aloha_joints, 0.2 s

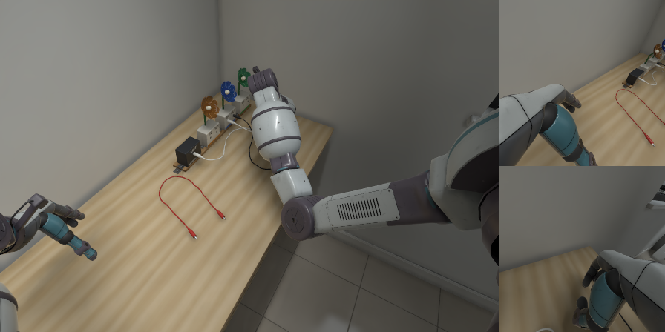R joints 57 -1 39 93 -57 -103 90, 641 -619 95, 29 -14 -95, -76 -64 -14, 12, tips 24 35 133, 26 81 135, 8 54 93. L joints 89 42 -70 83 89 -62 22, 804 132 179, -34 -33 -88, -90 38 20, 119, tips 22 14 152, 30 -130 154, 6 -130 154. Torso joints 494. Base. Camera 309 264 795, 31 -62 -72, -88 -48 4
[1.559, 0.741, -1.216, 1.452, 1.546, -1.077, 0.386, 1.00, 0.022, 0.014, 0.152, 0.030, -0.130, 0.154, 0.006, -0.130, 0.154, 0.994, -0.024, 0.672, 1.616, -0.996, -1.806, 1.568, 0.10, 0.024, 0.035, 0.133, 0.026, 0.081, 0.135, 0.008, 0.054, 0.093, 0.494, 0.000, 0.000, 0.000]

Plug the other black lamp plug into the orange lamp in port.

[1.561, 0.741, -1.215, 1.452, 1.546, -1.077, 0.386, 1.00, 0.022, 0.014, 0.152, 0.030, -0.130, 0.154, 0.006, -0.130, 0.154, 0.986, -0.022, 0.675, 1.569, -1.124, -1.925, 1.804, 0.10, 0.024, 0.035, 0.133, 0.026, 0.081, 0.135, 0.008, 0.054, 0.093, 0.494, 0.000, 0.000, 0.000]
